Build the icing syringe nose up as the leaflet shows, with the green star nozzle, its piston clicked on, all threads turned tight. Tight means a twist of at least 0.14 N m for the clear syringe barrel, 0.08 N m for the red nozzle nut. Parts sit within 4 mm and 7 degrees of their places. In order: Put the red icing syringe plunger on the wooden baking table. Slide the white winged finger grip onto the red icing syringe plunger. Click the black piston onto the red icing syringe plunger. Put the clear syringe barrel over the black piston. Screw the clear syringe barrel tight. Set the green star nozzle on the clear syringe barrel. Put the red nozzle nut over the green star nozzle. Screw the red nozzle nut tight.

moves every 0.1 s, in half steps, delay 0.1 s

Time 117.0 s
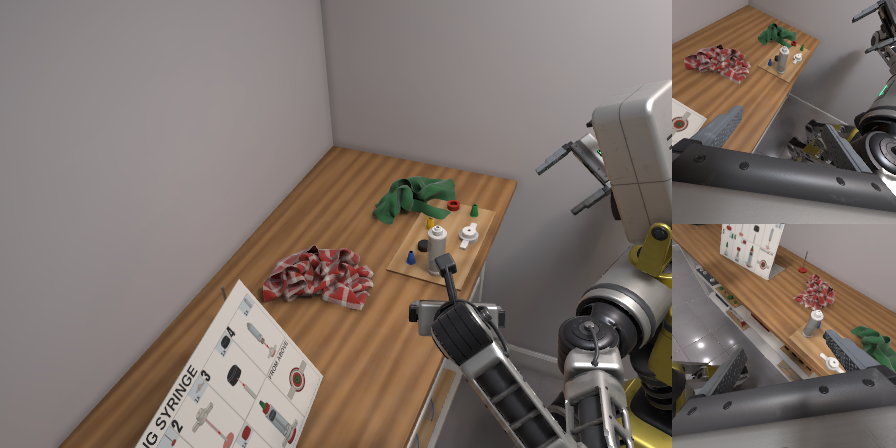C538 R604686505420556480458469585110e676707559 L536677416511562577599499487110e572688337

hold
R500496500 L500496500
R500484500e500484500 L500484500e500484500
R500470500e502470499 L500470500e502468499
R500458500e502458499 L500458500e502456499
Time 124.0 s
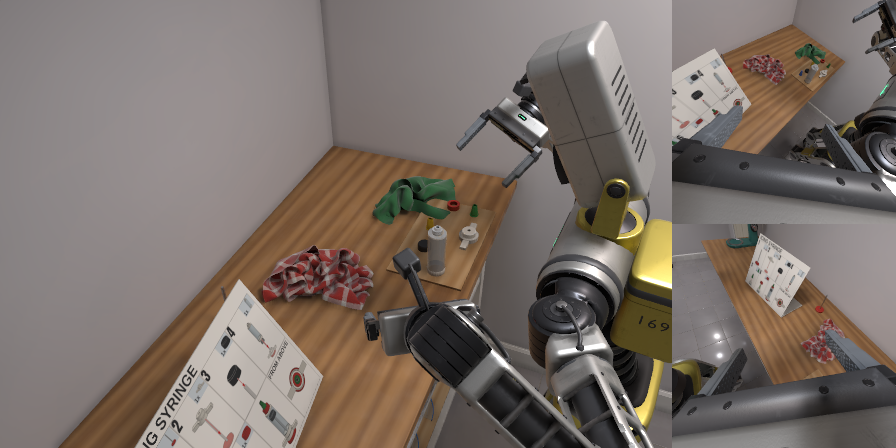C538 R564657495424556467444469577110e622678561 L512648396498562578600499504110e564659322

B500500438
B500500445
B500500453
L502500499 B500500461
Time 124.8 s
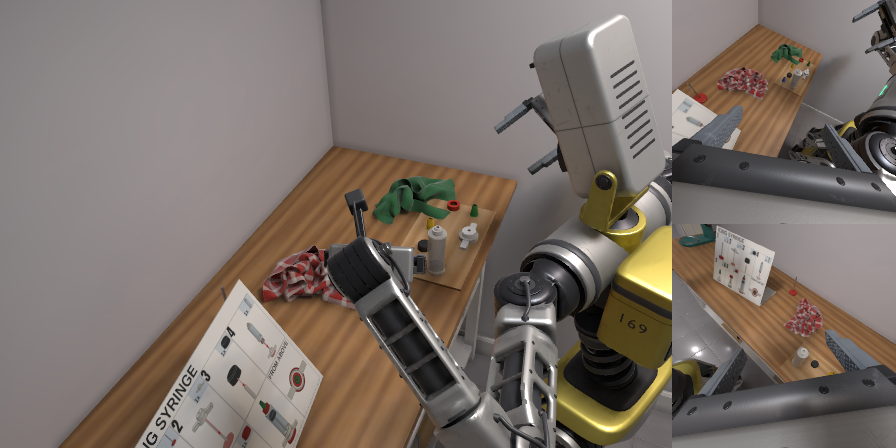C538 R578657504419556484461469587110e652678554 L507648417515562577598499482110e539659336

hold
hold
hold
L501504513500500500460
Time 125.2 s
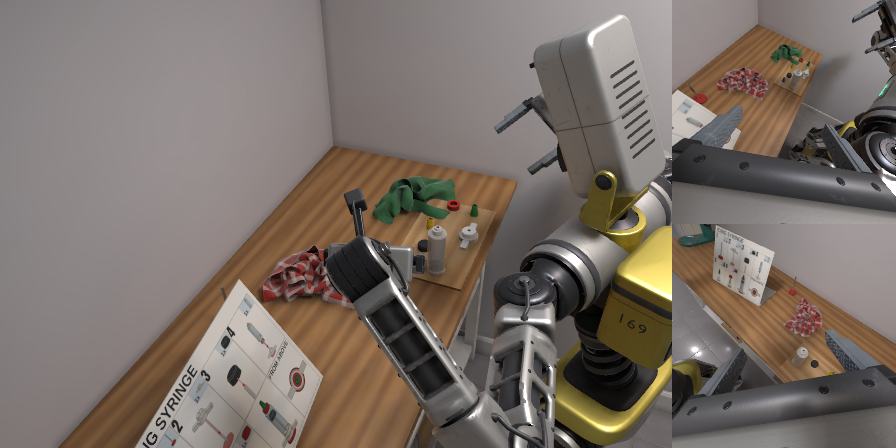C538 R578657504419556484461469587110e652678554 L507648417514562577598499483110e539659336

L499512531500500500460
L488524553500500500469
L477534570
L464542578500498500500
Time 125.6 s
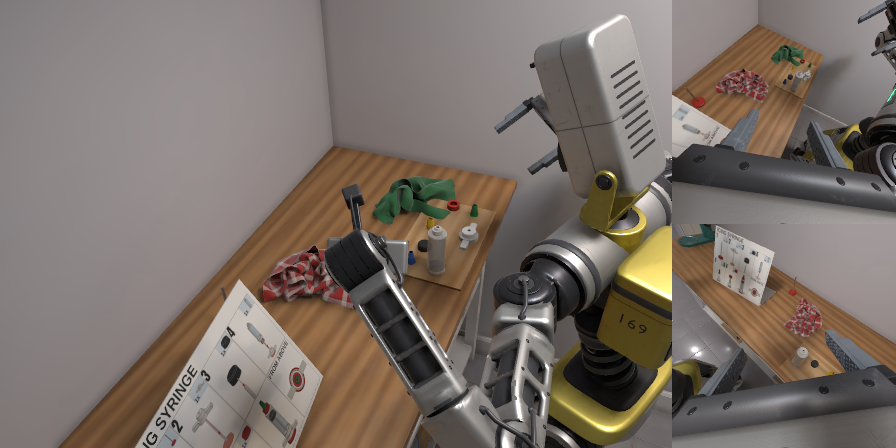C538 R578657504419556484461469587110e652678554 L504653428515563577598499482068e534658339

L452548578500494500500
L443550574499486498500
L436550570497478499500
L433550568497470499500
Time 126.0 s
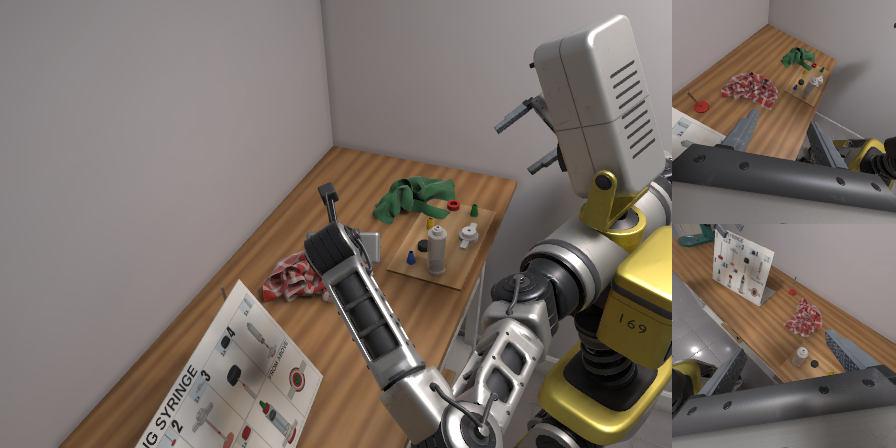C538 R578657504419556484461469587110e652678554 L492663444508564577600498492068e522657345

L431552564497464499500
L429552561497462499500
L428550559497462499500
L427552557496460500500
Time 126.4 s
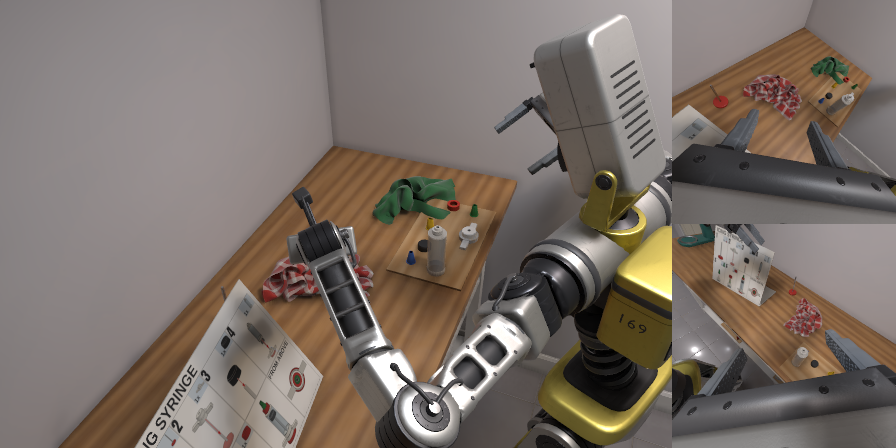C538 R578657504419556484461469587110e652677554 L475676460486566574598496522068e510660353

L424552557495460498500
L423552555496460497500
L422552553497460499500e450568579
L423554550496462500500
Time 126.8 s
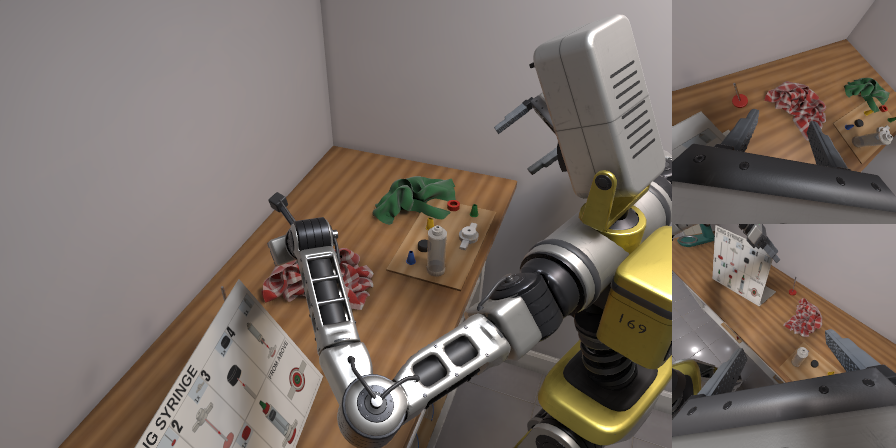C538 R578657504419556484461469587110e652677554 L461687470469568566589496546068e497675369

L424554548496462500500
L423556546496460497500
L422556544496460497500
L420556541495462498500
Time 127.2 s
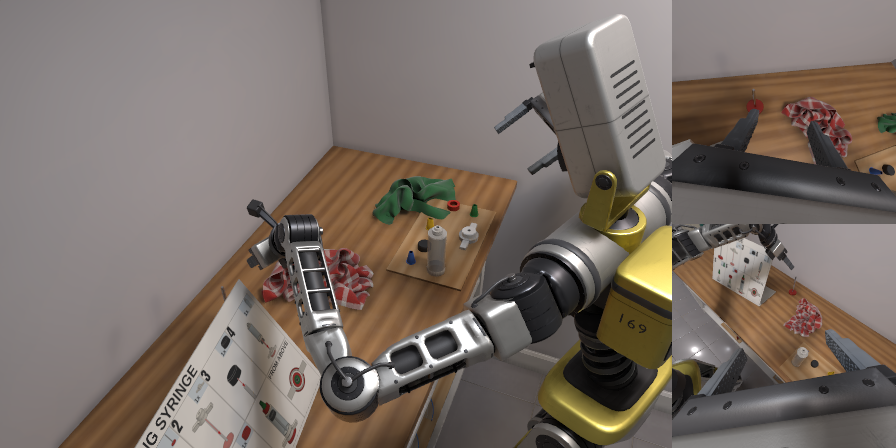C538 R578657504419556484461469587110e652677554 L444699481454571553573496569068e491685388

L419556536496462500500
L419558532496460500500
L421560526495460498500
L423558514495464498500
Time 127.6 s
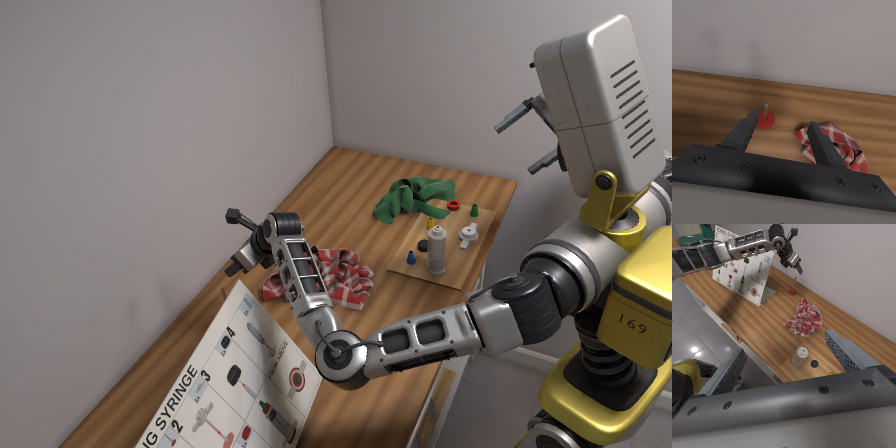C538 R578657504419556484461469587110e652677554 L427712488442573535550498586068e490690407

L429554504496466500500
L447542495498474501500
L467528491498484501500
L482510492498490501500
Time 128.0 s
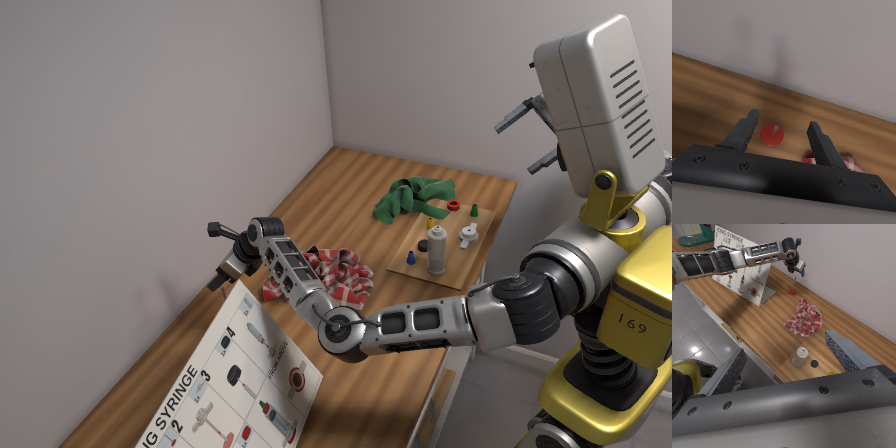C538 R578657504419556484461469587110e652677554 L415721488437574523534500594068e491691418

L494502497500496500500
hold
hold
L499512498
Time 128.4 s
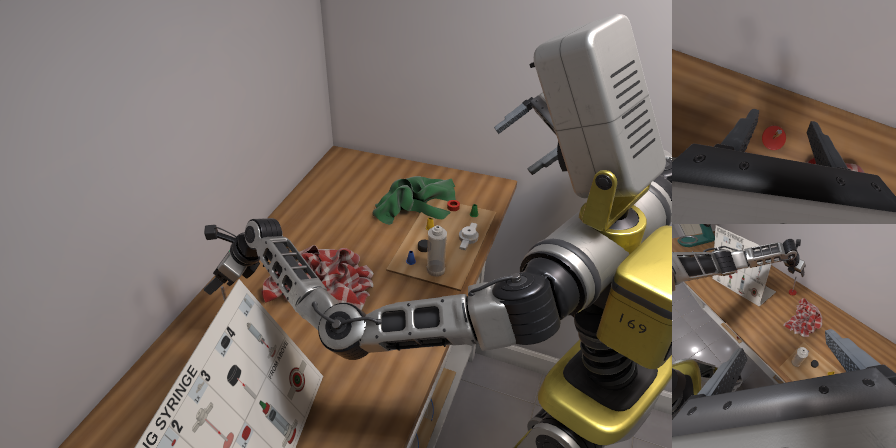C538 R578657504419556484461469587110e652678554 L415721488437574521532500595068e491691418

L499524498
L499538498
L499548498
L499552498
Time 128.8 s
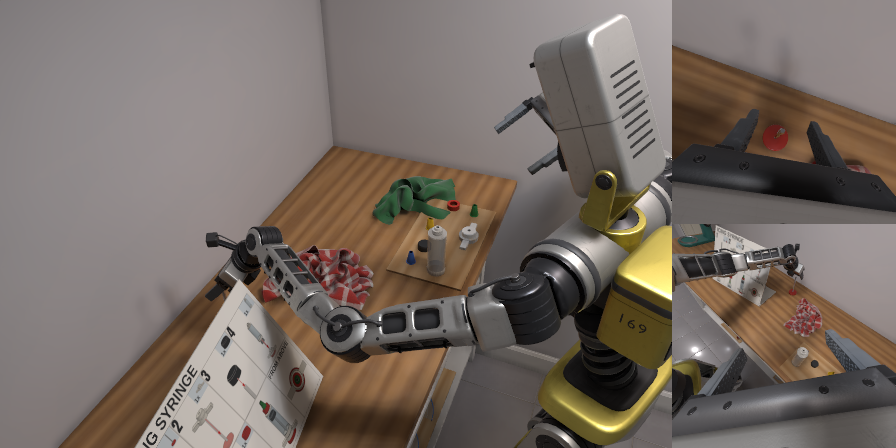C538 R578657504419556484461469587110e652678554 L414730488437574521532500595068e492694418

L498542501
L500528500
L500514500
L499506498
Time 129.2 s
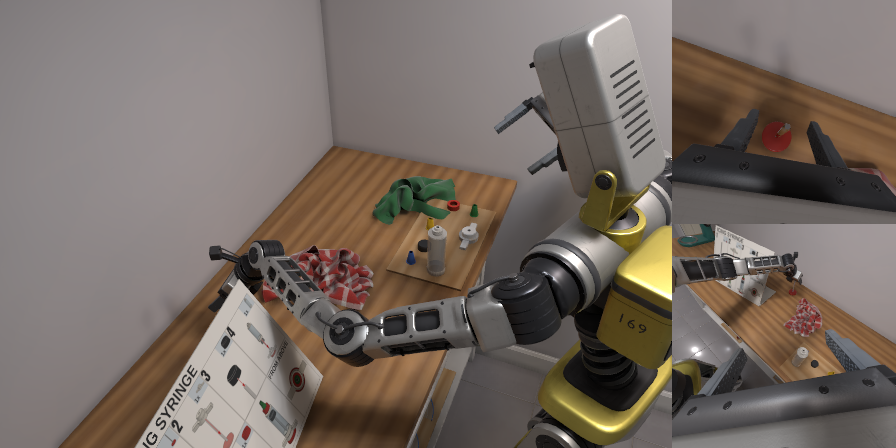C538 R578657504419556484461469587110e652678554 L414736488437574521532500595068e493696419

hold
hold
L500500500500500500460
L500500500500500500460
L500500500500500500460
